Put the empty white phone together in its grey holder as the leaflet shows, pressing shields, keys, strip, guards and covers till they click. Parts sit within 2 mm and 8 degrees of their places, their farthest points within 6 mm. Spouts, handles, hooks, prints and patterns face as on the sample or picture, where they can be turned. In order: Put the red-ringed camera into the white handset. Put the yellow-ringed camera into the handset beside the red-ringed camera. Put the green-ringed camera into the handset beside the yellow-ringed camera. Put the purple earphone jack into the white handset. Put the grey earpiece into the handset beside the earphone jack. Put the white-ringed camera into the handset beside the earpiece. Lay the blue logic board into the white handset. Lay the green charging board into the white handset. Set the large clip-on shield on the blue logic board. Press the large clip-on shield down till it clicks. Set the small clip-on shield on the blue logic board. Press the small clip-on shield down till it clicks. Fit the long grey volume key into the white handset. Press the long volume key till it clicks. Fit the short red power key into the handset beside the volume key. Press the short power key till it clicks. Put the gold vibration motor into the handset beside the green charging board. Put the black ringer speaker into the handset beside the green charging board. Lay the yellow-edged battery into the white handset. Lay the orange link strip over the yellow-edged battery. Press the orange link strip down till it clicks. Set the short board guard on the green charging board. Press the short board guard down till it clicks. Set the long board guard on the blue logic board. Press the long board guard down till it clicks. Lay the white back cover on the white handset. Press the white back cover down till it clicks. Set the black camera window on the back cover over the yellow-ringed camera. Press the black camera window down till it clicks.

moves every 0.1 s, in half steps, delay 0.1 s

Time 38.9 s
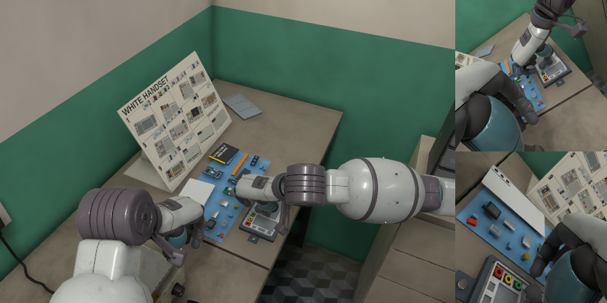C541 R520688411508594533416488553002t524542633i527575635m509554593e652654384 L481654355500600500455500411030t521467653i530417655m506417654e463650233

hold
hold
hold
R502504500500500498500
R500506498
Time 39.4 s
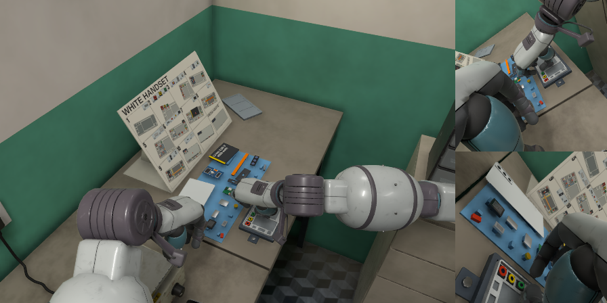C541 R520689411509592539416486553002t524542633i527575635m509554593e651655383 L481654355500600500455501411030t521467653i530417655m506417654e463650233

R500506498
hold
R500502500
R498500500
R496500498
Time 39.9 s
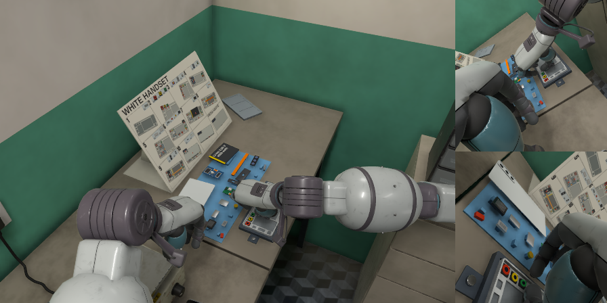C541 R520690411510591539416487553002t524542633i527575635m509554593e651656383 L481654355500600501455501411030t521467653i530417655m506417654e463650233

R496500498
hold
R498500498
hold
hold
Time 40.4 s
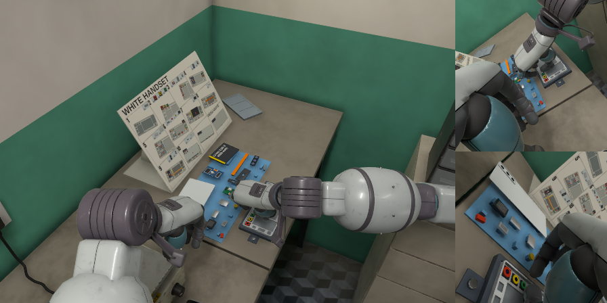C541 R519690410510591539416487553002t524542633i527575635m509554593e650656383 L481654355500600500455501411030t521467653i530417655m506417654e463650233

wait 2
R500492502490500500500
R500484504480502503500
R502482502474504503500
R504488498472504503500
R506490496474504503500
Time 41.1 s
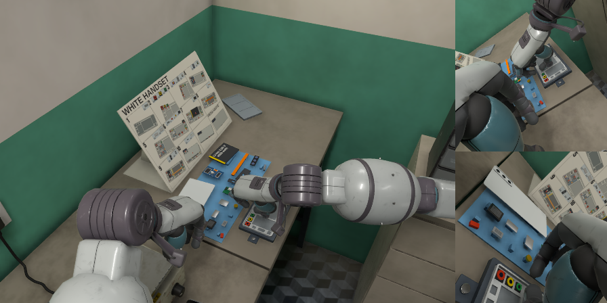C541 R519688410510595528417492555002t524542633i527575635m509554593e650655384 L481654355500600501455501411030t521467653i530417655m506417654e463650233

R506494496476504503500
R504500498484502502500
hold
hold
hold
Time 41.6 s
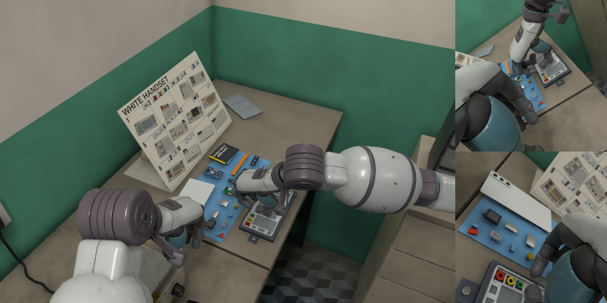C541 R520687409508599512418500558002t524542633i527575635m509554593e651654385 L481654355500600501455501411030t521467653i530417655m506417654e463650233

R500492502t501501500i500499500
R500486510t500504499i500497499m500500498
R503486530494500504500t500501500i500499500m500500501
R505492548486500508500t500502499i500498499m500500499
R508496562480498513500t500499500i500500501m500500501
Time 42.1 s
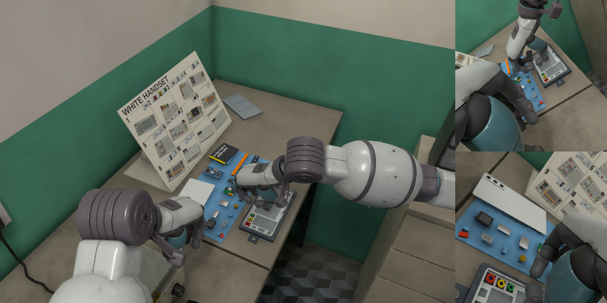C541 R520685413506599509418500557000t524544633i527573635m509554592e651653385 L481654355500600501455501411030t521467653i530417655m506417654e463650233

R508498568476498517500
R506500570475498519500t500499501
R506500568473498519500
R506502568475498519500
R508502568475498519500i500500499
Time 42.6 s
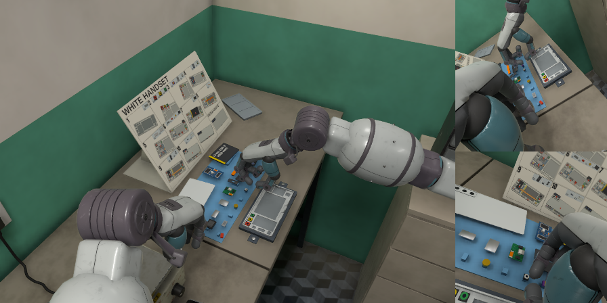C541 R521684429492599486417501556000t524543633i527573636m509554592e654651385 L481654355500600501455501411030t521467653i530417655m506417654e463650233

R508508558478498517500
R503510548484498512500
R501514526492498506500
R500512510498500502500
R500508500
